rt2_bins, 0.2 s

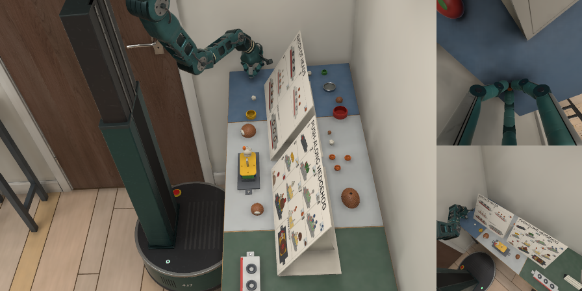R 345 377 17, -5 11 -99, -92 -39 0, 8, tips 0 -11 153, 11 6 152, -12 7 153. Base. Camera 450 -1311 1417, -12 67 -73, 99 5 -12

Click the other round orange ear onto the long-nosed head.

0 128 128 128 128 128 128 255 128 130 126 125 127 125 131 126 125 128 128 128
